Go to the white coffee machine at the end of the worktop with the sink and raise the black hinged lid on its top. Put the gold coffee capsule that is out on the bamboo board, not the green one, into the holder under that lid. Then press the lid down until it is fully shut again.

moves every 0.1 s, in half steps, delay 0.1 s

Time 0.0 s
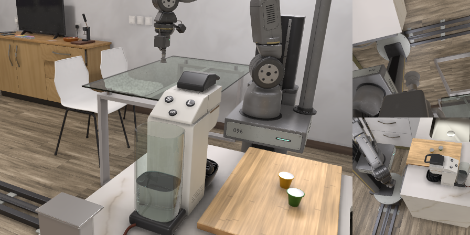C520 R492558544500600500410500543040e573486570

hold
R504498492496498500500
R511496482492496502500
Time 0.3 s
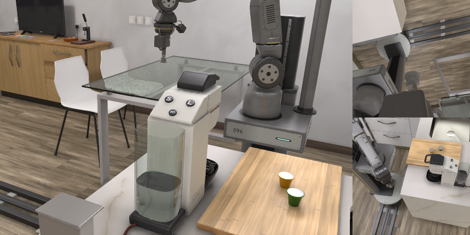C520 R493558543500600498409500542040e573486570

R523494465486492505500
R534490447478488505500
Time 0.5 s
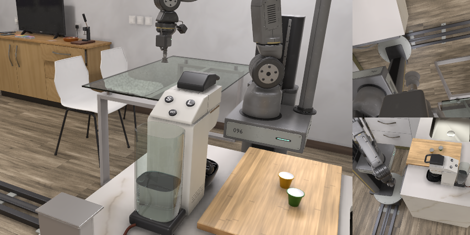C520 R496557538498600491408501538040e576486570

R539486434472486505500
R543486428468486505500
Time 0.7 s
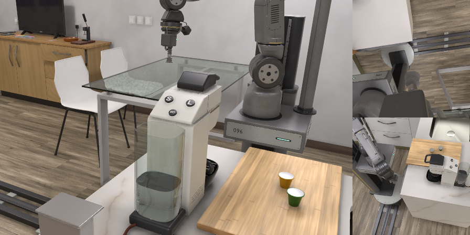C520 R499556533497599483406503534040e580485569

R543486426468484507500
R543486426468484507500
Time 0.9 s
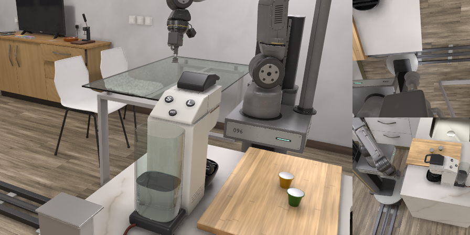C520 R504554524495596471404504528040e585485569

R545486426468484507500
R545486426468484507500
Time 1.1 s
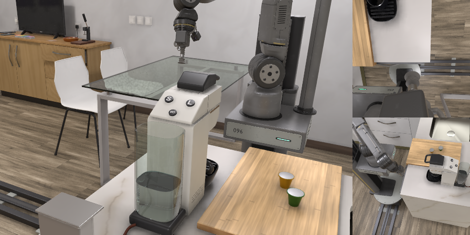C520 R510552514495590457402504520040e589485569

R545486426468484507500
R543486426468484505500
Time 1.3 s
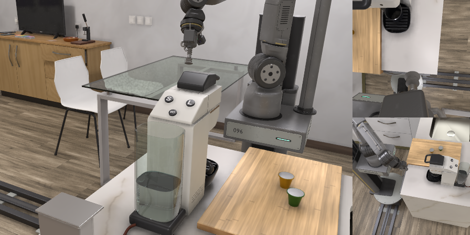C520 R515551505495584446401503514040e592485569

R543486428468484505500
R541486432470486507500
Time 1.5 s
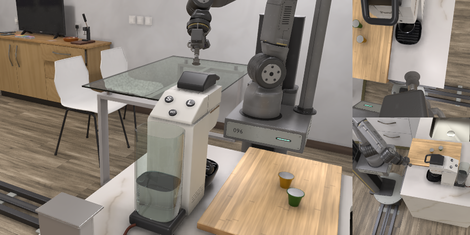C520 R519550499497579439400503509040e594485570

R534488447476488505500
R523492463482492503500
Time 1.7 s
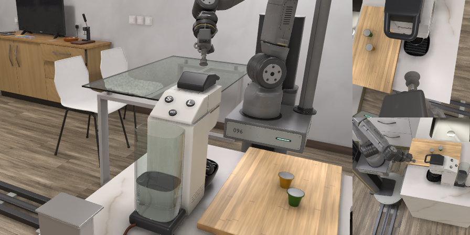C520 R523548493498573431400501504040e595485570

R511496480490496502500
R506500492
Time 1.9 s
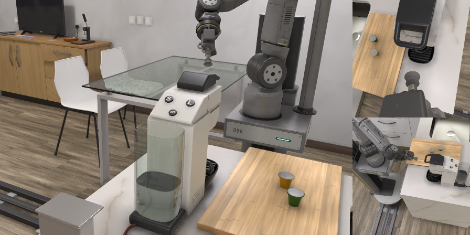C520 R524548490498570428400500502040e595485571

R500500498
hold
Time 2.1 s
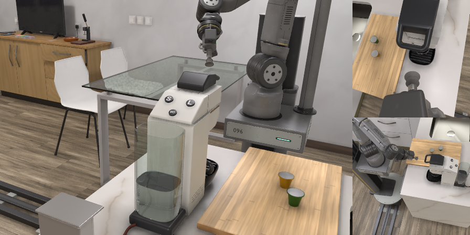C520 R524548490498570428400500502040e595485571

hold
R500504496496500500500
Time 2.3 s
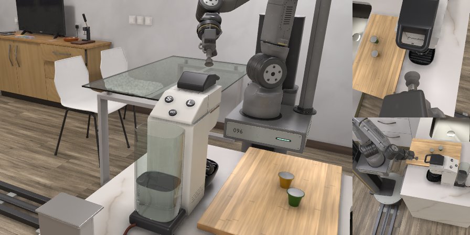C520 R524548490498570428400500502040e595485571

R500510490494500500500
R501520480488500500500
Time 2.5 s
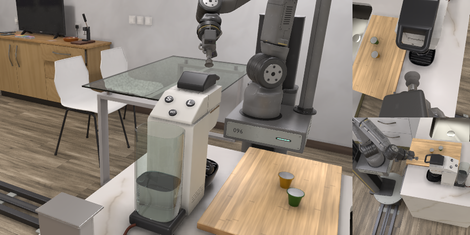C520 R524549489498568427400500502040e594485571

R501530470482500499500
R499534466482500499500
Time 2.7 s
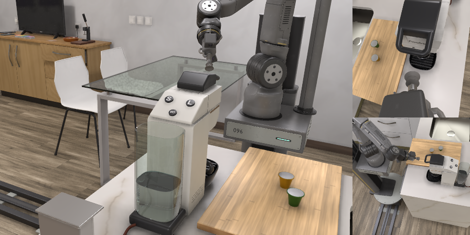C520 R524552486498563422400500502040e590485570

R499534464486502501500
R501528466
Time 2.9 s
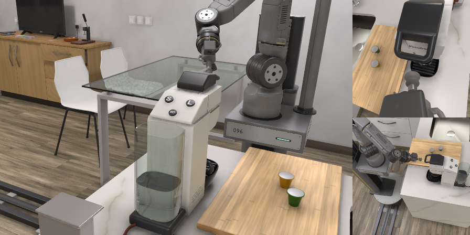C520 R524556482498558419400500503040e586485569

R499522468498500500500
R497506474
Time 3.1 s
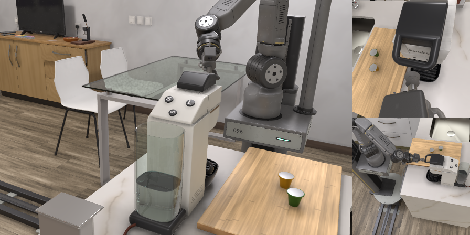C520 R524558478498558418400500503040e582485567

R495486482
R498472490
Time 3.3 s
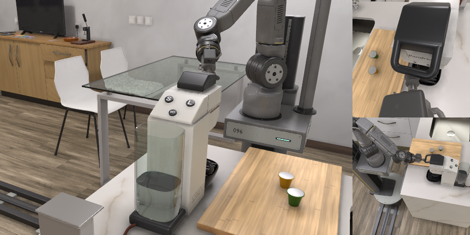C520 R524557476498558418400500503040e581485567

R498464494
R496450492504500500500
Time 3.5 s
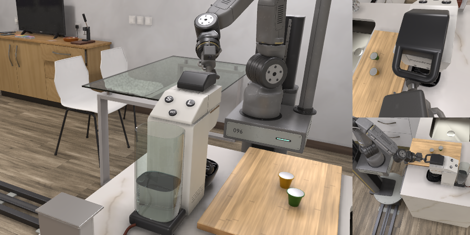C520 R523552475498558419400500503040e583485567

R491436486512502502500
R487432476518508499500
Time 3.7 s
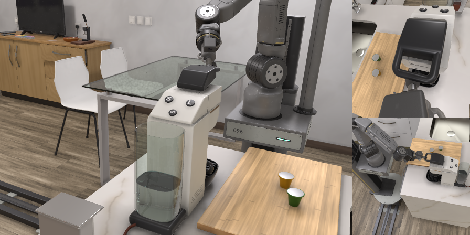C520 R523547474497561421400500503040e584485568

R483432467522516497500
R476436457522522497500
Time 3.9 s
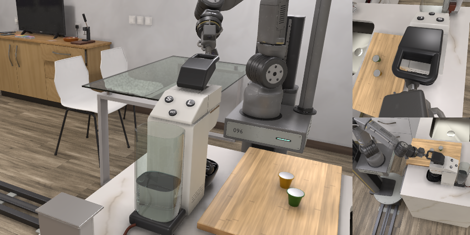C520 R521539470494568427400500509040e583485567

R472444449522526497500
R470452441522528495500
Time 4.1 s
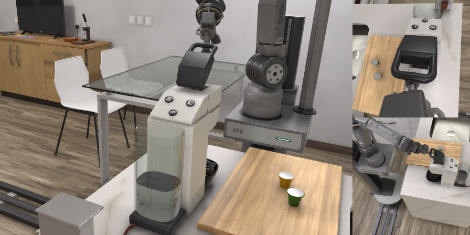C520 R518533465488574433402500518040e579486565

R465462433522528495500e420518455
R463474433520528495500e418526443
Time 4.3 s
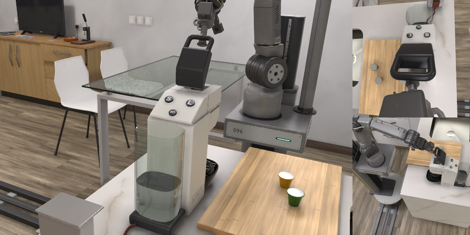C520 R514528458483579441404500528040e570487560

R463486437518526495500
R472494447514520495500
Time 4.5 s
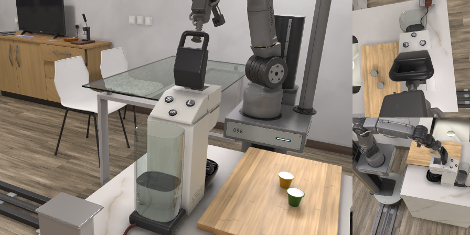C520 R510527451480584449407500537040e562491552

R481500463510514498500
R489500480506508498500
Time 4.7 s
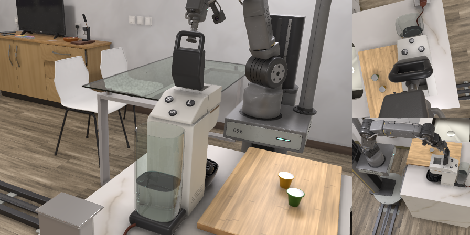C520 R508527446478586454409500542040e558494547

hold
hold
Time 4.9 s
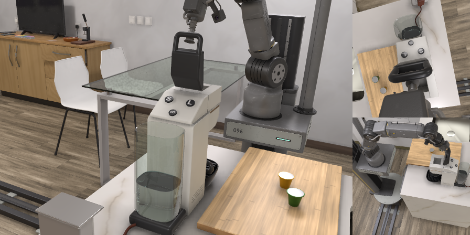C520 R507527445478587455410500544040e557495545

hold
R500500502
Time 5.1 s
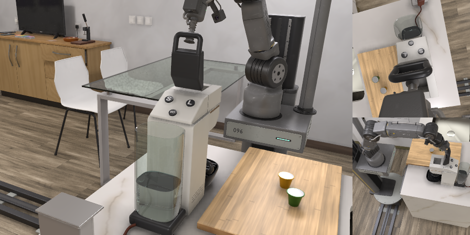C520 R508527445478587455410500544040e557495545

R507504514
R517508527500502500500
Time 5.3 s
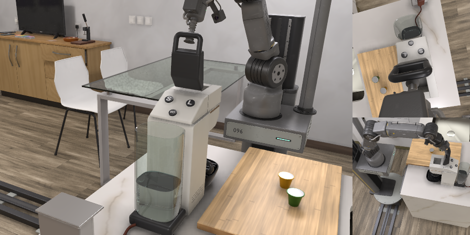C520 R508527446478587455410500544040e558494546

R539514526502510496500
R557520514506518490500
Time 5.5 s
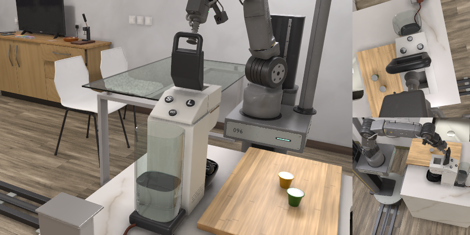C520 R514529450478587457412502548040e562492549

R568524497509522484500
R571524485509526482500
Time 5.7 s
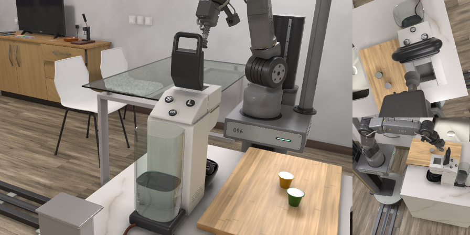C520 R521532449480590462417506556040e564491549

R573532481509530482500
R573538483511530482500
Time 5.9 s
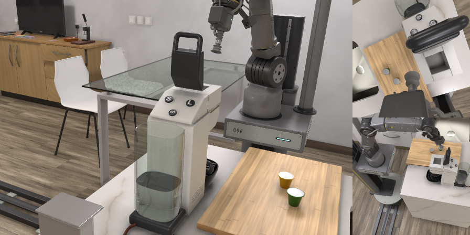C520 R527534447482592466423508564040e566492547

R570548489511530484500
R568560493509530486500
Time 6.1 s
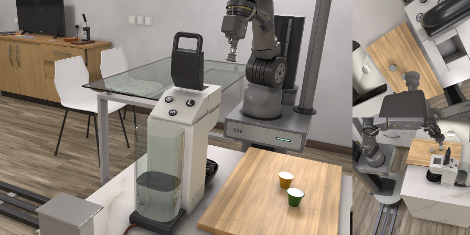C520 R535540446484595472432510572040e567492544

R566572499509530486500
R560580504510530488500
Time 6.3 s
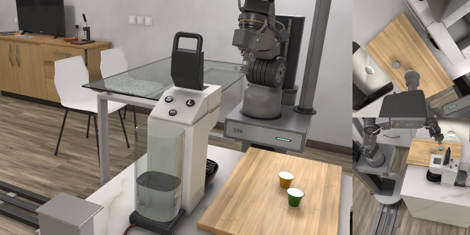C520 R543547446486596477441511580040e568493542

R556584506510530490500
R556586508510530490500
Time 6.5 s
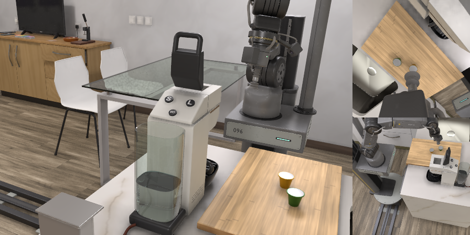C520 R549557446488598482451510587040e569493540

R556588508510528490500
R556588508510528490500
